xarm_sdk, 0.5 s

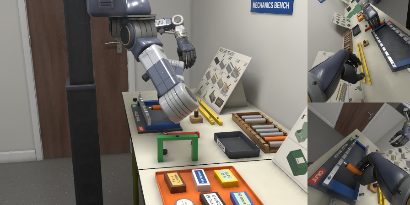R 215 -1 91, 1 17 -99, 5 98 17, 15, tips 16 31 124, 21 61 126, 4 60 125, -12 58 122, -27 57 110. L 400 300 204, 0 0 -100, -9 100 0, 26, tips 15 -26 125, 21 -67 126, 4 -67 125, -13 -68 122, -27 -69 109. Base. Camera -125 -1363 511, 21 94 -28, 98 -22 -2
right.set_servo_cartesian([214.7, -0.9, 91.3, 170.4, 0.0, 177.1])
right.set_gripper_position(129)
right.move_thumb(16.2, 30.7, 124.1)
right.move_index(20.7, 60.7, 125.7)
right.move_middle(3.6, 59.6, 125.4)
right.move_ring(-12.1, 57.6, 121.9)
right.move_little(-27.1, 57.0, 109.6)
left.set_servo_cartesian([400.4, 300.4, 203.9, -179.8, 0.0, -174.7])
left.set_gripper_position(227)
left.move_thumb(14.9, -26.3, 124.6)
left.move_index(21.1, -67.1, 125.8)
left.move_middle(4.4, -66.8, 125.3)
left.move_ring(-12.8, -67.5, 121.9)
left.move_little(-27.0, -69.3, 109.0)
base.move(0.0, 0.0, 0.0)

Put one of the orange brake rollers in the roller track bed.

right.set_servo_cartesian([202.5, 0.0, 84.1, 170.5, -0.3, 177.2])
right.set_gripper_position(4)
right.move_thumb(14.2, 46.6, 119.1)
right.move_index(20.3, 51.8, 122.9)
right.move_middle(4.0, 55.1, 123.3)
right.move_ring(-12.2, 55.7, 121.2)
right.move_little(-27.5, 57.4, 109.6)
left.set_servo_cartesian([400.7, 300.6, 203.6, -179.9, 0.0, -174.7])
left.set_gripper_position(228)
left.move_thumb(14.9, -25.9, 124.5)
left.move_index(21.2, -67.1, 125.8)
left.move_middle(4.4, -66.8, 125.2)
left.move_ring(-12.7, -67.6, 121.8)
left.move_little(-27.1, -69.4, 109.0)
base.move(-0.2, 0.0, 0.0)
